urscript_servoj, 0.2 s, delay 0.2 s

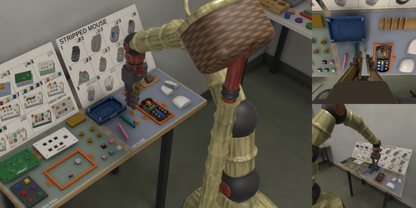R joints -1 16 19 92 0 53 -11, 611 10 78, 0 0 -100, 20 -98 0, 12. Torso joints 46. Base. Camera -541 789 1327, 59 -46 -67, -57 -82 6
servoj([-0.0144, 0.2715, 0.3325, 1.6093, 0.0015, 0.9283, -0.1868])
rq_move(232)
set_torso([0.046])
set_base([0.000, 0.000, 0.0000])

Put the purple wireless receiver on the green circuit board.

servoj([-0.0890, 0.2095, 0.3554, 1.6755, -0.0035, 0.8601, 0.0259])
rq_move(226)
set_base([0.000, 0.000, -0.0003])
